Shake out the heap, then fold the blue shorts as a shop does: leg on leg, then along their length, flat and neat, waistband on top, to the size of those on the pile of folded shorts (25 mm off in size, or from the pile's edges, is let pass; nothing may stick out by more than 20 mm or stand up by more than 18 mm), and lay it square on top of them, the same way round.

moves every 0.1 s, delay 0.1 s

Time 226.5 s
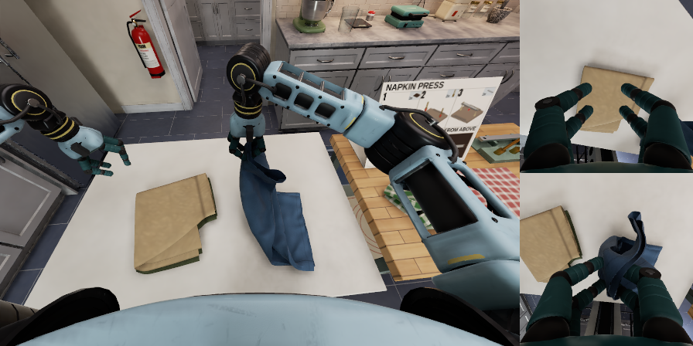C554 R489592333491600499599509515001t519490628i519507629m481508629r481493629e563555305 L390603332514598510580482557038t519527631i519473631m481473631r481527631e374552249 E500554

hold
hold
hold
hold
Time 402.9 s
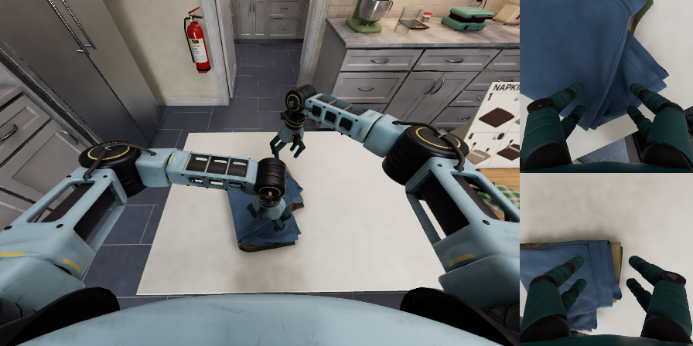C554 R523625363490600497595510530060t518462631i519538631m481538631r481462631e574561302 L506632302502600501582499443062t519539631i519461631m481461631r481539631e429569300 E500554

R511495500t500498500m500502500r500498500 L508501500501516500500i500499500r500501500
R511495500499502502500i500501500 L508501500501516501500
R512495500499502502500i500502500m500502500 L508501500501516501500
R512495499499502503500t500499500 L508502499500516501500
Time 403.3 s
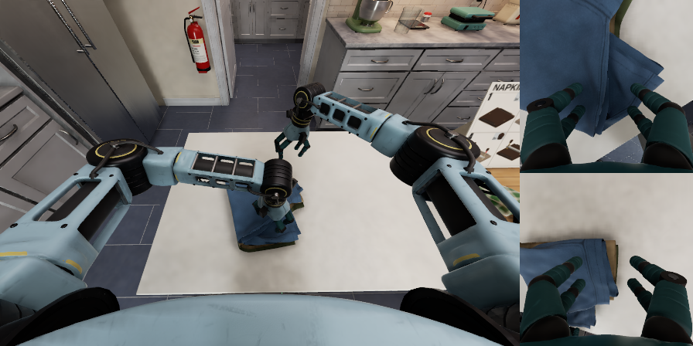C554 R527623363487599496595514527063t518460631i519540631m481540631r481460631e578561301 L510633302501600502567501426064t519540631i519460631m481460631r481540631e434568301 E500554

R513495499500502503500t500498500i500502500r500498500 L508503500500516500500t500501500i500499500m500499500r500501500
R513495499500502503500m500501500 L508503500501516500500
R514495500499502503500i500502500m500502500 L508503500501516500500i500499500m500498500
R513495500 L508503499501516501500r500501500
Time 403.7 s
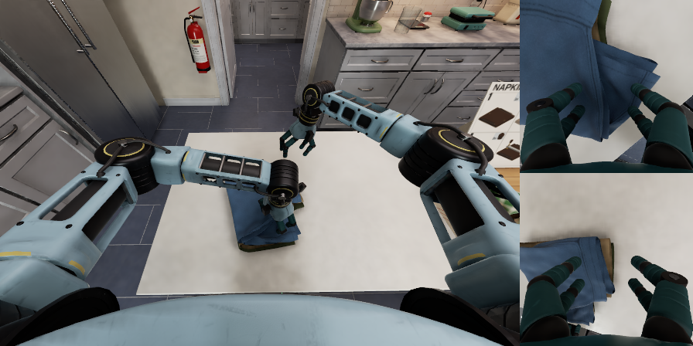C554 R532621363483599496595517524067t518458631i519541631m481541631r481459631e582561300 L512634302500600502551502414065t519541631i519460631m481460631r481540631e437568302 E500554

R513496500499501502500t500499500r500499500 L508503499501516501500
R512497499500501502500 L507503500501514501500
R510497499500502502500 L505502500501511500500
hold
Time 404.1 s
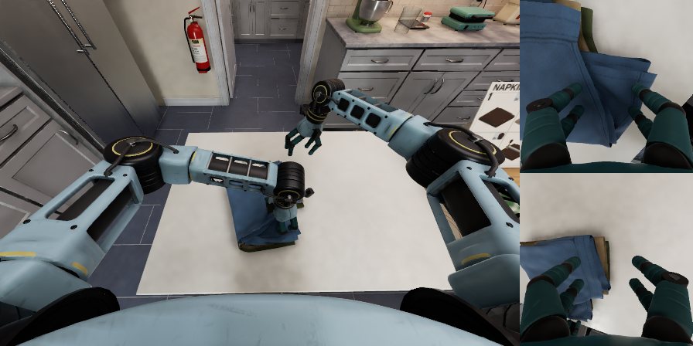C554 R537620364480598496595520523069t518457631i519542631m481542631r481458631e585560299 L515635303499600503535503406065t519541631i519459631m481459631r481541631e440567302 E500554

L501500499
L499500499500501500500
L499500499
hold
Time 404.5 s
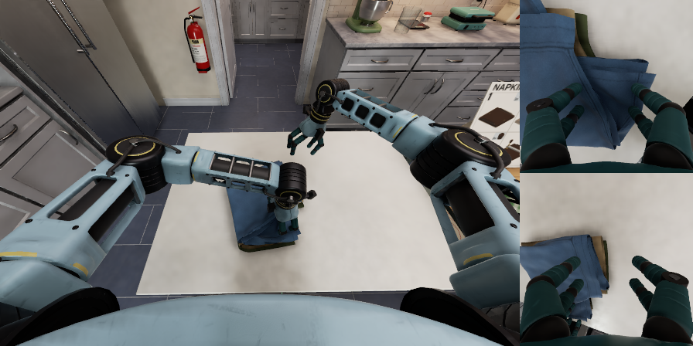C554 R538620364480598496595521522069t518457631i519542631m481542631r481458631e585560299 L516635303500600503531503405065t519541631i519459631m481459631r481541631e441567302 E500554

hold
hold
R499499498
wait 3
R507498498499500501500t500499500i500501500m500501500r500499500 L499501499
R515497498499501502500t500498500i500502500m500502500r500498500 L499503499
R525495497499503504500 L499506499
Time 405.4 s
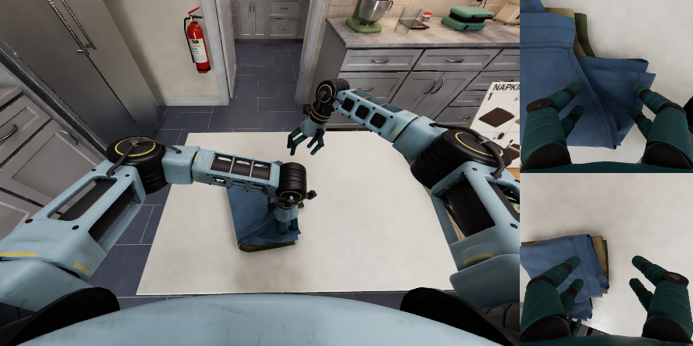C554 R539619364479598495595521522070t518457631i519543631m481543631r481458631e587560298 L516636303500600503531503405065t519541631i519459631m481459631r481541631e441568302 E500554

R532494496499504505500t500498500i500502500m500502500r500497500 L499508498
R538494496499505505500 L499510498
R538494497499504505500i500502500m500502500 L499510498
R532495497499504504500 L499509499
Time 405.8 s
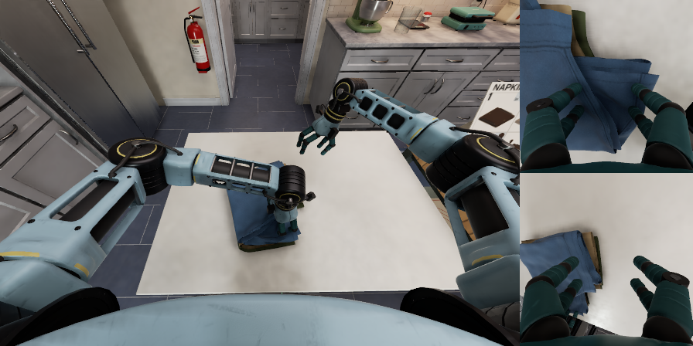C554 R550618363473596495595527517073t518455631i519545631m481544631r481455631e594560294 L516639303500600503531503405065t519541631i519459631m481459631r481541631e441569301 E500554

R525495498499503503500 L499506499
R515496498500502502500
R507498498500501501500 L498501499
R501499498
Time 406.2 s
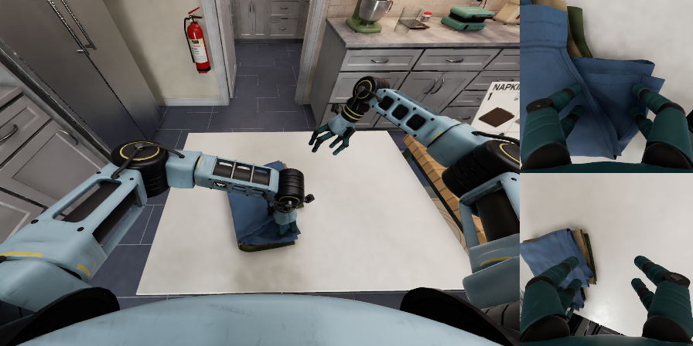C554 R558616363469595496594531513075t518455631i519546631m481546631r481455631e598560292 L516641302499600503531503405065t519541631i519459631m481459631r481541631e441570301 E500554

Lr500501500
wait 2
R499499499
L500502499i500499499
L500503499r500502500
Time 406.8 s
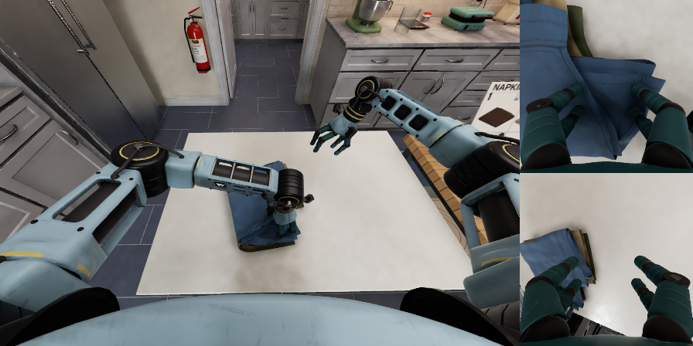C554 R559616363469595495594531513075t518455631i519546631m481546631r481455631e598560292 L516641303499600503531503405065t519541631i519459631m481459631r481541631e441570301 E500554

L499504499
L499504499i500499500
L499505499
L499505499
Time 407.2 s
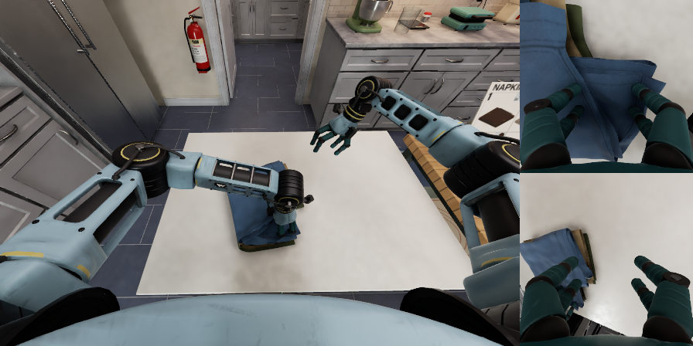C554 R559616363469595495594531513075t518455631i519546631m481546631r481455631e598560292 L516642303500600503531503405066t519541631i519458631m481459631r481541631e441570301 E500554

Lt500501500m500500499
L499504499
Li500499501r500503501
hold
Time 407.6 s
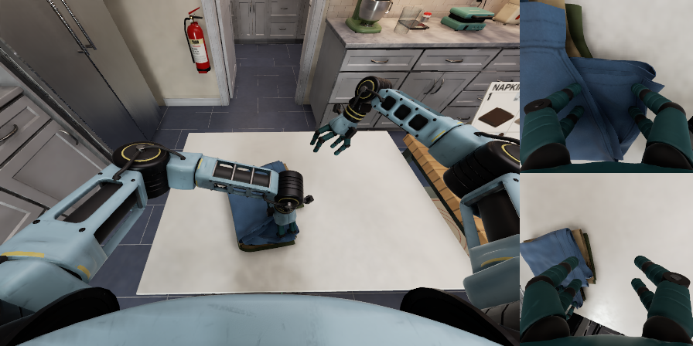C554 R559616363469595495594531513075t518455631i519546631m481546631r481455631e598560292 L516642303500600504531503405066t519541631i519459631m481459630r481542631e441570301 E500554

Li500499501
Lm500499501r500502500
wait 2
L499493499t500503500i500497500m500498500r500503499
L499484499499500501500t500506500i500493500m500494500r500507499
L499472500t500507500i500493500m500493500
L499463502t500506500i500493500m500493500r500505500
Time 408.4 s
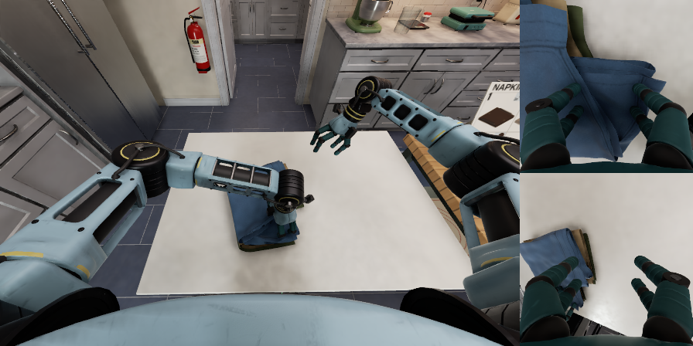C554 R559616363469595495594531513075t518455631i519546631m481546631r481455631e598560292 L516639303499600503531503405074t519545631i519455631m481456631r481546631e441568302 E500554

L498458508t500505500i500494499m500494500r500505500
L498458515t500505500i500494499m500494500r500505500
L498465519t500505500i500495500m500495500r500505500
L499473519
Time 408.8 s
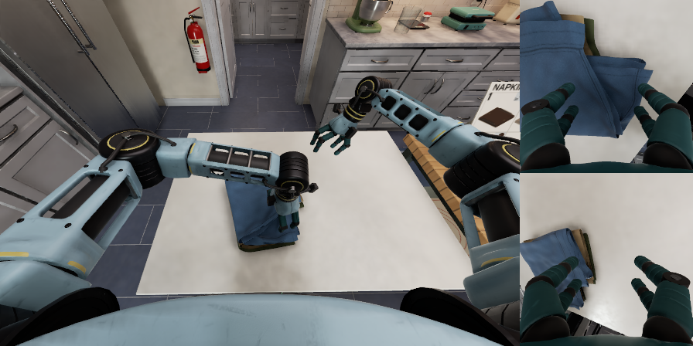C554 R559616363469595495594531513075t518455631i519546631m481546631r481455631e598560292 L515625306499600503531503405087t519552631i519448631m481448631r481552631e440562303 E500554

L499484512m500498500
L499492505
hold
hold
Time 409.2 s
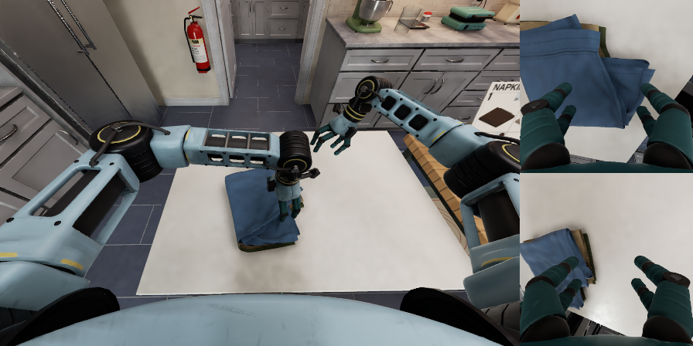C554 R559616363469595495594531513075t518455631i519546631m481546631r481455631e598560291 L515620310499600502531503405092t519554631i519446631m481446631r481554631e440559303 E500554

hold
hold
hold
L499500499
L498501499
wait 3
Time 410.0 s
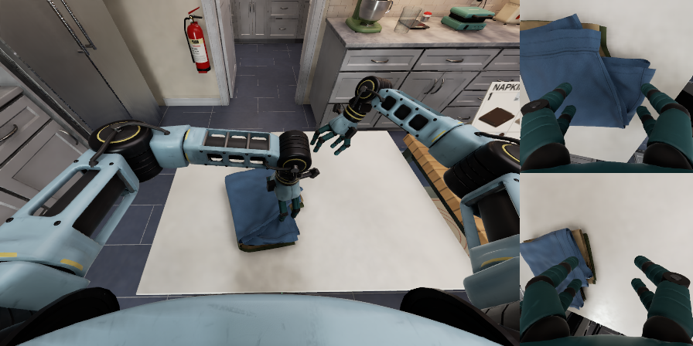C554 R559616363469595495594531513075t518455631i519546631m481546631r481455631e598560292 L515620310499600503531503405092t519554631i519446631m481446631r481554631e439560303 E500554

L493496511500496500500t500503500i500497500m500497500r500504500
L487492522500493499500t500506500i500494500m500494500r500506500
L482490531499491499500
L481490533499491499500t500505500i500495500m500494500r500505500
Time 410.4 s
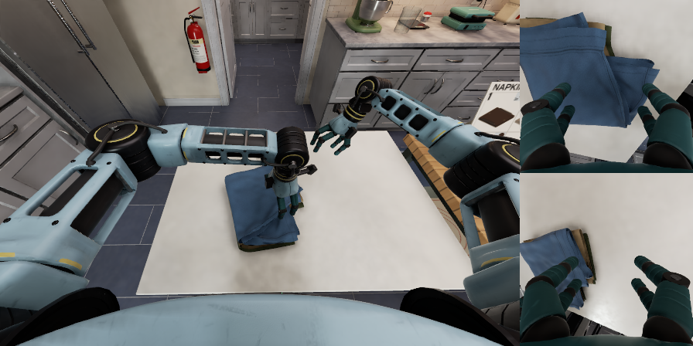C554 R559616363469595495594531513075t518455631i519546631m481546631r481455631e598560292 L512619315499600502536503407101t519559631i519442631m481442631r481558631e436559303 E500554

L481490533499491499500i500496500r500504500
L482490531499491499500t500502500m500497500
L487493521
L493496511500497500500
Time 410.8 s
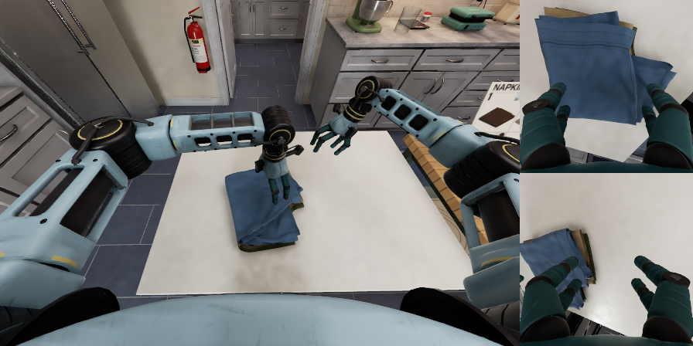C554 R559616363469595495594531513075t518455631i519546631m481546631r481455631e598560291 L506615327500600500546500411109t519563631i519437631m481437631r481563631e433557303 E500554

hold
hold
hold
L489499509500495500500t500501500i500499500m500499500r500501500
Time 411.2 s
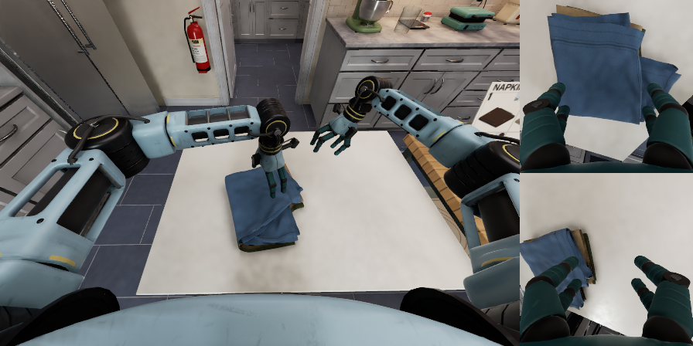C554 R559616363469595495594531513075t518455631i519546631m481546631r481455631e598560291 L505615328500600500547500412110t519563631i519437631m481437631r481563631e433557303 E500554

L479499519500490500500t500502500i500498500m500498500r500502500
L471498527500486500500
L469498528500486500500t500502500i500498500m500498500r500502500
L469497529500486500500i500499500m500499500
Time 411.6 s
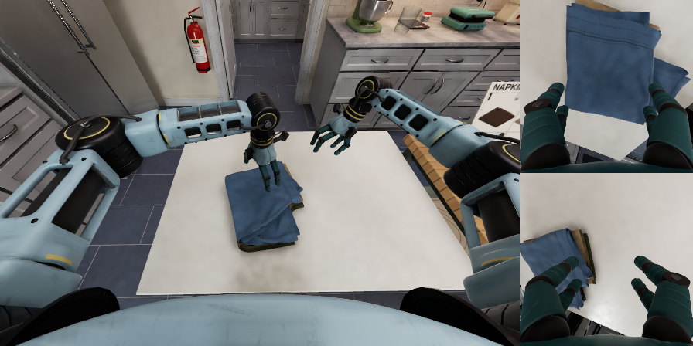C554 R559616363469595495594531513075t518455631i519546631m481546631r481455631e598560291 L497615336500600500558500419111t519565631i519434631m481434631r481565631e428557303 E500554

L471497527500486500500
L480498518501490500500
L489499509
hold
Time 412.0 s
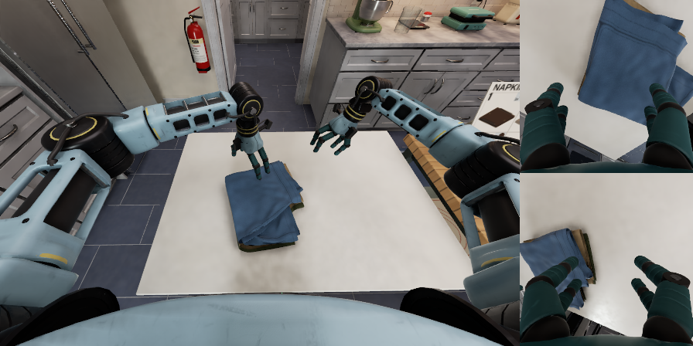C554 R559616363469595495594531513075t518455631i519546631m481546631r481455631e598560291 L490614344500600500568500427111t519566631i519434631m481434631r481566631e425556302 E500554

hold
hold
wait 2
L491499502499498499500
L481498506499496498500
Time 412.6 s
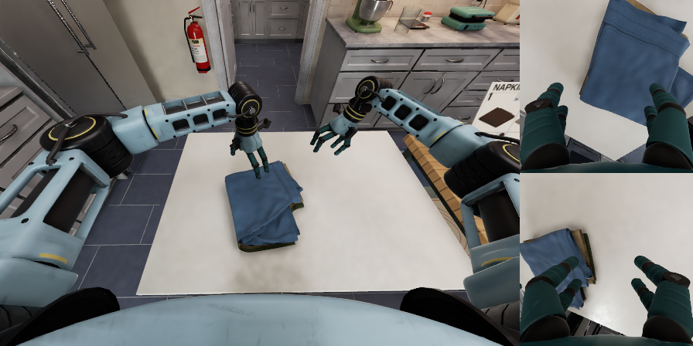C554 R559616363469595495594531513075t518455631i519546631m481546631r481455631e598560291 L489614344500600500569500427111t519566631i519434631m481434631r481566631e425556302 E500554

L468497510499493498500
L459496512498491498500
L453495511498490497500
L452495509498489497500
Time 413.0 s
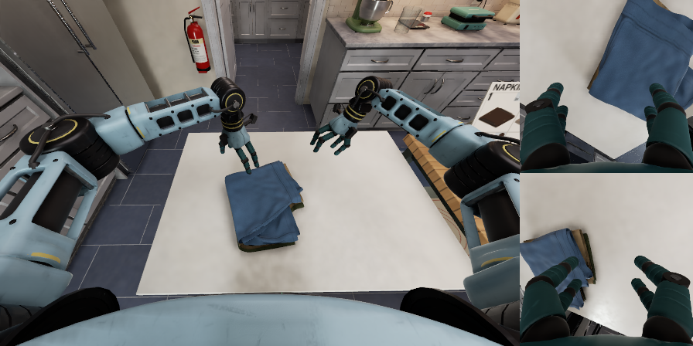C554 R559616363469595495594531513075t518455631i519546631m481546631r481455631e598560291 L477613348503600498576496435111t519566631i519434631m481434631r481566631e416556299 E500554

L452496507498489497500
L452496505498489497500
L452497502498489497500
L453497500498488497500
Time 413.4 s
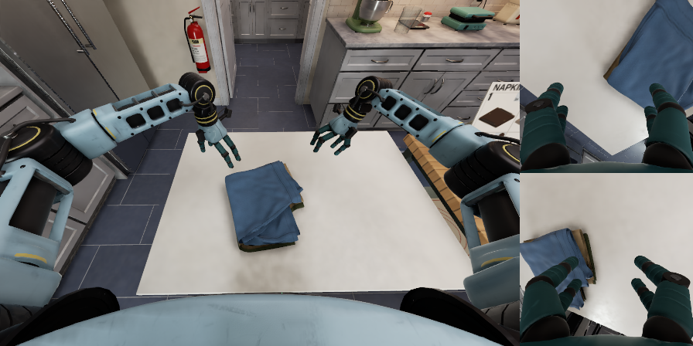C554 R559616363469595495594531513075t518455631i519546631m481546631r481455631e598560291 L460612350508600497583491445111t519566631i519434631m481434631r481566631e405556294 E500554

L452497497497488497500
L452497495497487497500
L452497492497487497500
L454497491498487497500
